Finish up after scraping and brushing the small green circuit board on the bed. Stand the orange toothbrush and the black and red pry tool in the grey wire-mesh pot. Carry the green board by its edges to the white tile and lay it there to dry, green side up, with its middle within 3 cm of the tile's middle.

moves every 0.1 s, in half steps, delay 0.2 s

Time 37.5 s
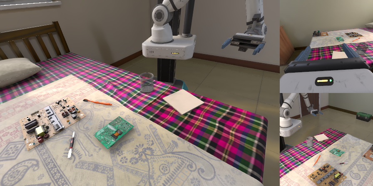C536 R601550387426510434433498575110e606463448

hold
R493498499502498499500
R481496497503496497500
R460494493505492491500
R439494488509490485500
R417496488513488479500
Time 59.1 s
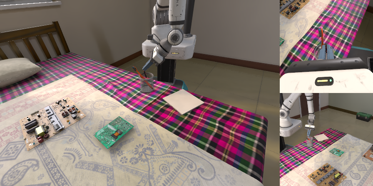C536 R499582415434573514515494599004e538448418

R501512502499500498510
R501504502499500498508
R501502502
hold
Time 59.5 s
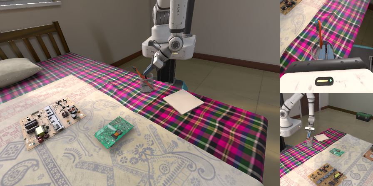C536 R499587415434574514515494599008e538451415

hold
R500500500
hold
hold
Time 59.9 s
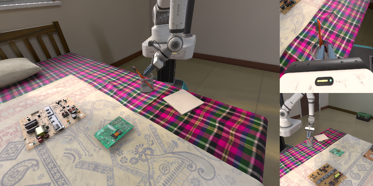C536 R500587415435574515515494599012e538451415

hold
R501492497498500501500
R502482495496498500500
R503468486491498499500
R501456476488496496500
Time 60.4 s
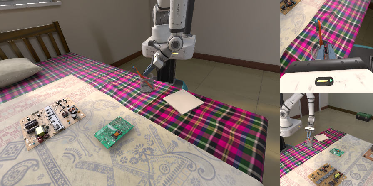C536 R500586415434574513515495599012e538450416

R494452459486492493500
R484456444485488491500
R471468423488484487500
R461482410492480486500
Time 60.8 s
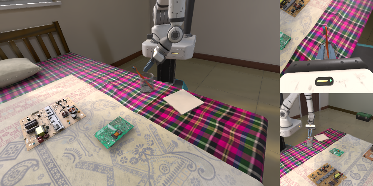C536 R498577407437578503510504599012e535441426

R455494402495474487500
R455502400496472491540
R453508400500468494540
R453512400500466494540
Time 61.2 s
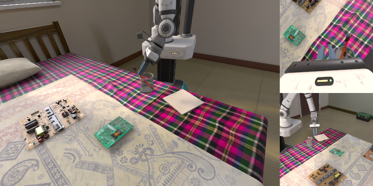C536 R490575388445583490494508600012e527440428

R454516402500464496540
R456520403501464497540
R458524407502462499540
R458528409502462499540
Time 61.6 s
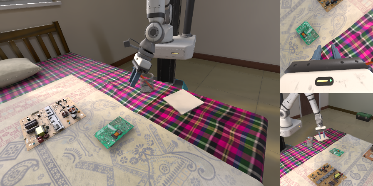C536 R480577368451585478470507595043e519446422

R461530415503462501540
R464534417503464503540
R466538421503464503540
R468544427503464503500
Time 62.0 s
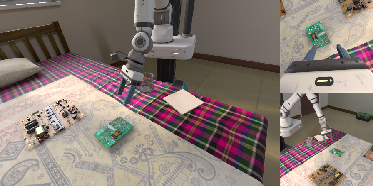C536 R472583350458585469447505584079e511455415

R472544438503466503500
R478542453503470503500
R485532467501480502500
R492522481501488502500
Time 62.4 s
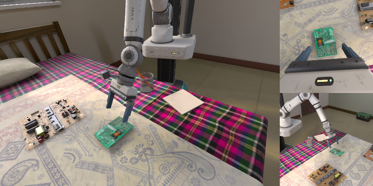C536 R466592338464585462428501570110e505465408

R498510490501494502500
hold
hold
hold
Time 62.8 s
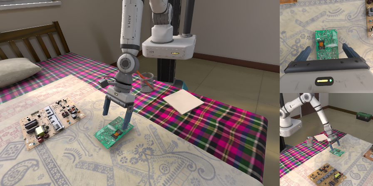C536 R464595335465585460424500565110e504469407

R498504496
R495512493
R492526490500502500500
R488536487
R491542489500502500500
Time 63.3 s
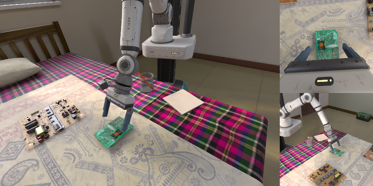C536 R464598334465585461425500566110e503471405

R493542492
R497536497500502500500
R499526498
R502514499
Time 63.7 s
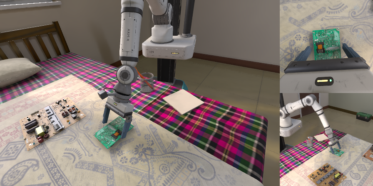C536 R462606332465585461425500567110e501479402

R500508500500500500482
R500504500
R500502500
hold
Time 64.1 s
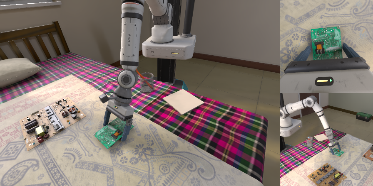C536 R462609332465585461426499567107e501480401

hold
hold
R500500500497500499493
R500500500497500499504
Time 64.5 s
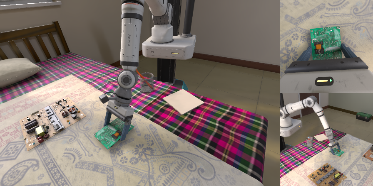C536 R462609332465585461426499567098e501481401

R500500500500500500500
hold
hold
hold
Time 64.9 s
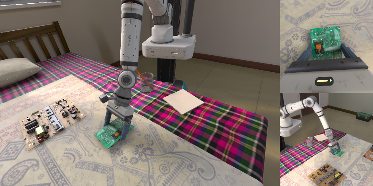C536 R462609332465585461426500567098e501480401

R503492501
R506484504
R519470509
R536460520500502500500
R558454530
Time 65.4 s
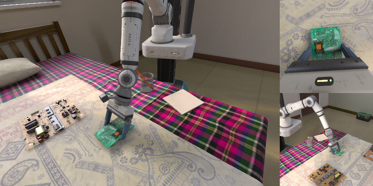C536 R464606333465585461426500567098e502478402

R576458542503504501500
R588466551
R596474554
R599480557503498501500
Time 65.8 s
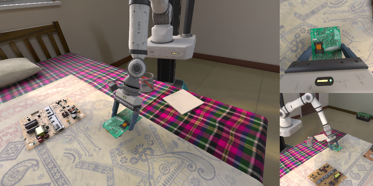C536 R478598341464585462427499568098e512466405

R599484557
R598488555503496501500
R598494555502494499500
R600496554500492500500
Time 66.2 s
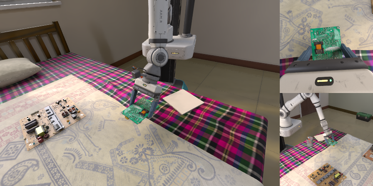C536 R496595350464585463426498568098e524459409

R600498554500492500500
R600500554497490499500
R600506554497488499500
R599510552497486499500
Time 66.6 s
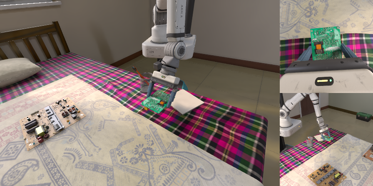C536 R517594361466585461423498563098e538455411

R597514551499486498500
R586520547499488498500
R572522540499488498500
R553520528499490498500
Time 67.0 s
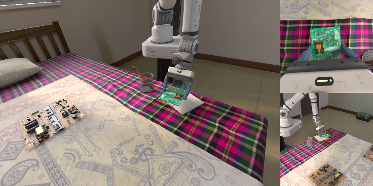C536 R537597372470585456417500556098e553456413

R532512519
R515506509
hold
hold
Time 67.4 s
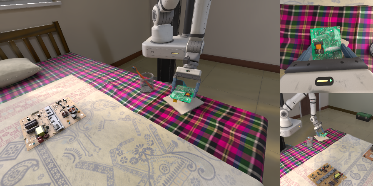C536 R547600377473585454414501551098e560458413

hold
R500502500
R500508500
R500516500
R500522500
